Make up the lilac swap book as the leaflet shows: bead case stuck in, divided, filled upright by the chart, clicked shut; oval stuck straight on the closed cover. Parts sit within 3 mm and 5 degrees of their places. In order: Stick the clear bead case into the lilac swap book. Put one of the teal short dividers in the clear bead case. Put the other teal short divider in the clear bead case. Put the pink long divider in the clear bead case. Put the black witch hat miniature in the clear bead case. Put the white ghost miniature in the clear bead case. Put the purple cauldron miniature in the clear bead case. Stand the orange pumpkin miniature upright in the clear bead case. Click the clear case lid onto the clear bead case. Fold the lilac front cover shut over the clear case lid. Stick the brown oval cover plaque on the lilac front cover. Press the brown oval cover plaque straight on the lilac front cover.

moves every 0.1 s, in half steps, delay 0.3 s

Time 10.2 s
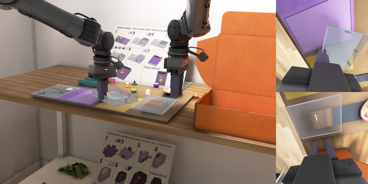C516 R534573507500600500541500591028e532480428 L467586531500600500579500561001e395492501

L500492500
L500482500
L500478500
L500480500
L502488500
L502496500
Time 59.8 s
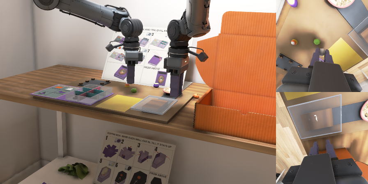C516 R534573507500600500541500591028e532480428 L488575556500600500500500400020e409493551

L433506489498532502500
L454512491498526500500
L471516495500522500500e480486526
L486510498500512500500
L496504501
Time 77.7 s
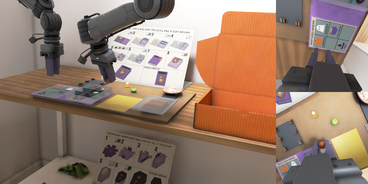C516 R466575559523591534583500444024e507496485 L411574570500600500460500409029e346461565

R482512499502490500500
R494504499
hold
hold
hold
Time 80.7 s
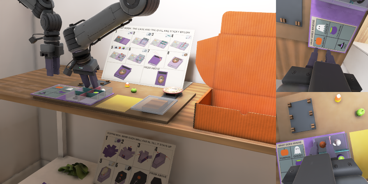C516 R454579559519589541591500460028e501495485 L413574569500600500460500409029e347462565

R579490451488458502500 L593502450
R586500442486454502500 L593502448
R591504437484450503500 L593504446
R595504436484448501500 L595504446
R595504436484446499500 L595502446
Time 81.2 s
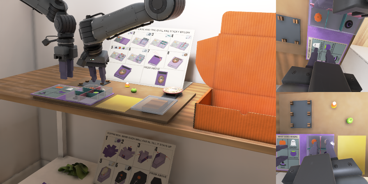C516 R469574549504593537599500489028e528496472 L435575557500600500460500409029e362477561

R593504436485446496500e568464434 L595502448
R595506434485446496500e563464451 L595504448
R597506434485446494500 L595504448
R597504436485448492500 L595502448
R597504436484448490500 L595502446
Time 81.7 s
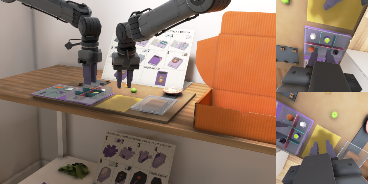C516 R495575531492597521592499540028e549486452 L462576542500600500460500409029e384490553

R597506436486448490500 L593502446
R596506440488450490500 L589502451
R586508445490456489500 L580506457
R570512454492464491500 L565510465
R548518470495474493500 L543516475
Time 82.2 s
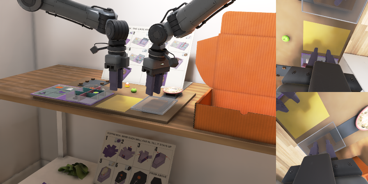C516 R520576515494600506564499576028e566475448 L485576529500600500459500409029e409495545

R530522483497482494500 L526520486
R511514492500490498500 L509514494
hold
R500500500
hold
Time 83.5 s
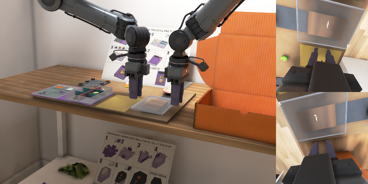C516 R535581506500600500541500591028e571470448 L499581521500600500460500409029e422493543

R496514501 L504514499
R494508503 L506508497
R493502505 L508502497
R490500504 L508500497
R492500503 L508500497
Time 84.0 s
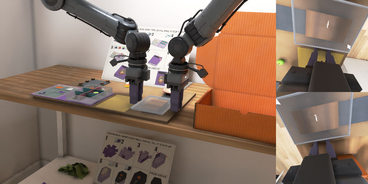C516 R535586506500600500541500591028e569473449 L500586521500600500460500409029e425492543

R492500503 L508500497
hold
hold
R490482504 L508482497e501498504
R487466506 L504464497
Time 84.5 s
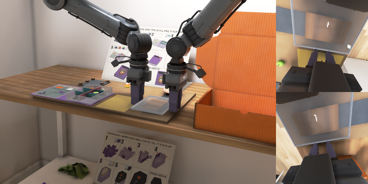C516 R534586506501600500541500591028e569473450 L501586521499600500459500409029e426492543

R466464516 L483462509
R439472526 L457470519
R415486538 L432484531
R408494543 L425494536
R404498546 L421496537
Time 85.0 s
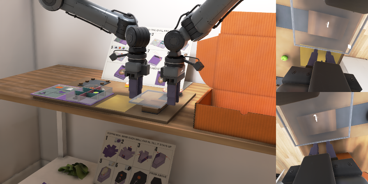C516 R528579509501600500541500591028e568474450 L495579523499600500459500409029e418494544

R402498544 L419496537
R400498545 L417498538
R400498545 L417498538
R400498545 L417498538e423474539
R402498544 L419498537
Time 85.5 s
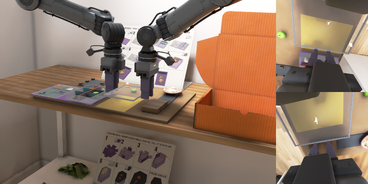C516 R505579520501600500541500591028e553486459 L471579534499600500459500409029e395493551

R406498546 L423498537
R411498541 L428498534
R423498535 L440498528500502498500
R436500529 L453500522
R453502522 L470504515
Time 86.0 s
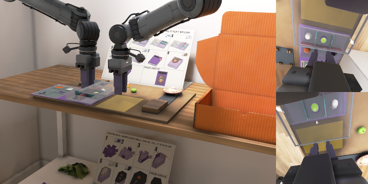C516 R481579531501600500541500591028e537494471 L447579545499600500459500409029e374484560

R464504516 L481506509
R479502509
L504500497
R492498503
hold
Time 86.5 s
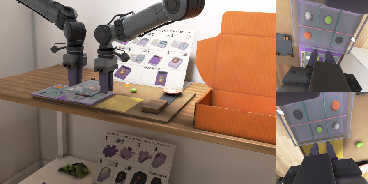C516 R471580535501600500541500591028e531495478 L438580550498600501459500409029e366479562

hold
hold
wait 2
R492500501500502502500 L507502495
R492504501 L509506494
R492508501 L507508495
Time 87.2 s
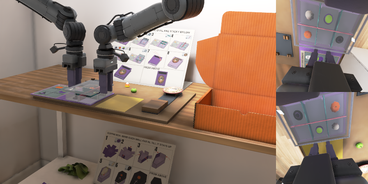C516 R471581535501600500541500591028e530495478 L438580550499600501459500409029e366479562

R492508503 L508510497
R490506504 L508508497
R492504503 L509504494
R492504503 L509504494
R490504504 L509504494
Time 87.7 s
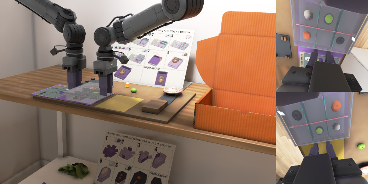C516 R471583535502600500541500591028e530495479 L438583550499600501459500409029e367479562

R490504504 L509504494
R488504504 L511506494
R488506504 L511506494
R488506504 L511506492
hold
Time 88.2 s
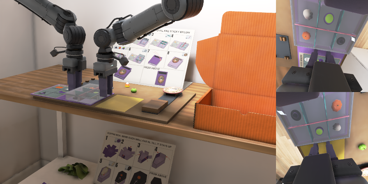C516 R471584535502600500541500591028e530495480 L438584550498600501459500409029e368480562

hold
hold
R498496500 L502496498
R508492499 L494492501
R510492498 L492492503
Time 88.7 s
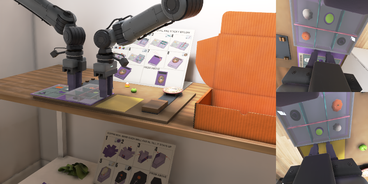C516 R471585535501600500541500591028e530495480 L438585550499600501459500409029e368480562

R506498499
hold
L498500500
hold
hold
R502484500500500500540 L500482500
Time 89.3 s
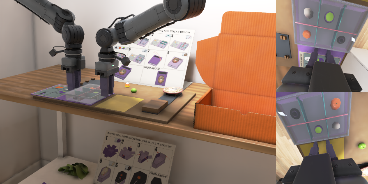C516 R472583535500600500542500591028e532495478 L437583550500600500459500409029e366479563

R506466501500504500540 L498466500502504498500
R528464510500522500540 L489470508509522494500
R556472521500544500540 L476480516518542489500
R582484531500558500540 L463490524521556482500
R597492535500564500540 L450496530521560478500
R605494538500568500531 L449500533520562476500
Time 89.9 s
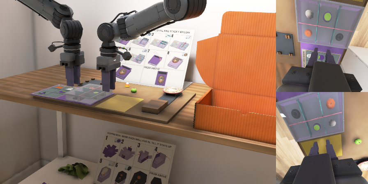C516 R476577537500600500552500585042e531495471 L435578551503600505448506415029e360473566

R608496539500572500500 L452500528520564472500
R606496540502572500500 L455500525517564469500
R606496540502572498500 L455502525513562468500
R606496540500572498500 L455502521507562468500e479460509
R604496540500570498500 L454502518503564469500e488468514
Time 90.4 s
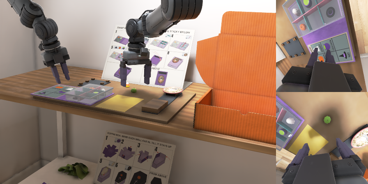C516 R504575547499600500593501536094e525495464 L422577559531594514415534460029e347456571

R593502538500564500500 L454506518501564467500e500484514
R578510530500554500500 L457510511497560468500
R552520522502536498500 L463518508494552473500
R528526512502520498500 L471528507493542479500
R512518502500508498500 L482534503494524489500
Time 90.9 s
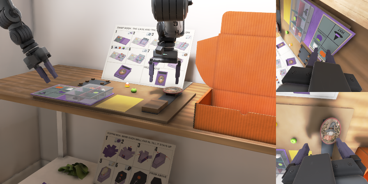C516 R532575557499600500596501471094e520496472 L409578564560579490422561514029e345450574

L494534501
L498522498
hold
hold
hold
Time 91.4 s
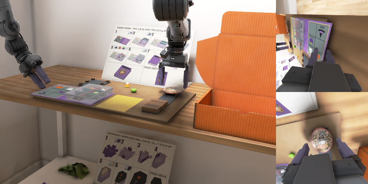C516 R538579559500600500591500458094e522496475 L404586565565570471436571529029e353458575

L506502497
L511504494
L513502494
L512498496
L506492497
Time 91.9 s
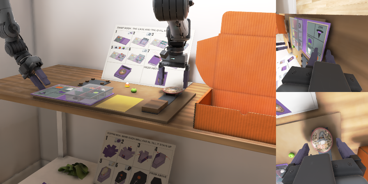C516 R537579559500600500591500458094e522496475 L404586565565571471436571529029e353459575

L504482497500500502500
L504470497
L506460497501500504500
L512452496503500508500
L519446491506500513500
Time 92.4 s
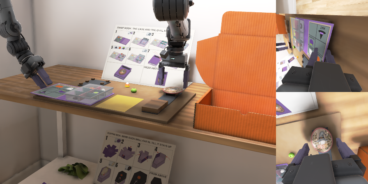C516 R537579559500600500591500459094e522496475 L406584564564571471435570529029e351455576

L530444485509500521500
L540446481512500524500
L549452478513500530500
L553460475514500534500e518494523
L558468472516500536500
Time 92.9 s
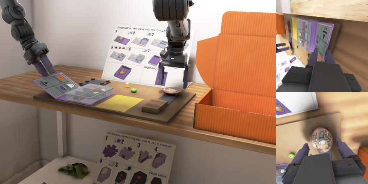C516 R537579559500600500591500459094e522496475 L412569561554581476426559533029e343442578

L560476472516500538500
L560486472516500538500
L561494474516502538500
L561502474516500534500
L561512476515500530500
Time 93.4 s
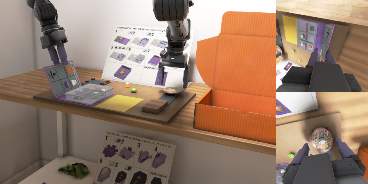C516 R537579559500600500591500459094e522497475 L427560554523597489412526539029e357448587

L557520475513500528500
L555526475512500526500
L549526476510498525500e648546474
L543524477510498523500e642524475
L538526482510500523500e627512469
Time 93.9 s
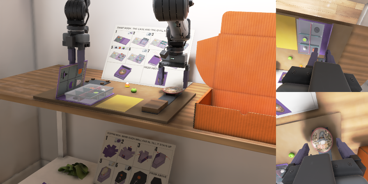C516 R538579559501600500591499459094e522497475 L443562547495600503409494542029e396468590

L532528483507500521500e612508464
L528528485507498515500e592502465
L526528488506498511500e574498468
L521526491503500508500e560494472
L517522493503500506500e549494478
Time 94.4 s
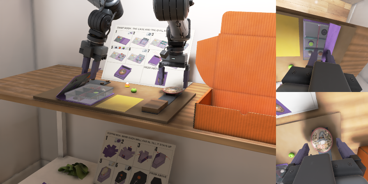C516 R538579559501600500591499459094e522497475 L454569542475596511413473540029e429472582

L512516496e532498483
L510510496500500502500
L509498494
L509488494e512490502
L494480503497500492500e489480530
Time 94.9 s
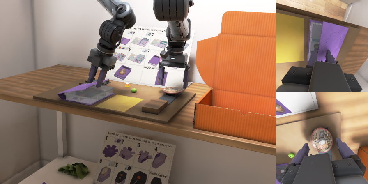C516 R538579559501600500591500458094e522496475 L459575540469594514414466538029e440471576

L476476512493500485500
L447488525491500483500
L428504532491500483500
L417512538491500481500e370480560
L417514538491500479500e337484543
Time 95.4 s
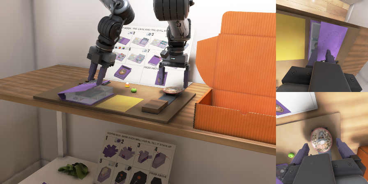C516 R537579559500600500591500459094e522496475 L454571542477597510412475540029e432466585

L417518536491500479500e317484520
L421526535491500481500e325480498
L438540530493500485500e374488484
L461550521496500488500e429502477
L483548509e472514480
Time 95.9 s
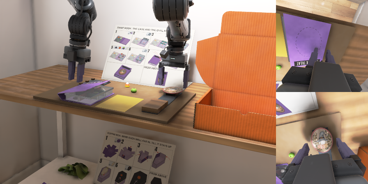C516 R537579559500600500591500459094e522496475 L432576552495600502409494541029e389461594

L494538503
L500522500
hold
hold
hold
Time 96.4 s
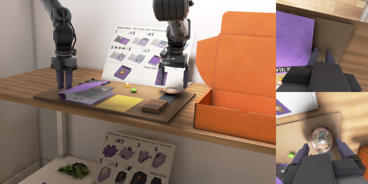C516 R538579559500600500591500459094e522496475 L426587555500600500409500541029e381464589

L506500497
L512500496
L512496496500502500500
L510492496
L508490497
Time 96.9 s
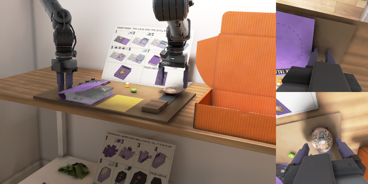C516 R537579559500600500591500459094e522496475 L428587554500600500409500541029e382464589

L509490494
L511490494
L513492494
L514494496
L512496496
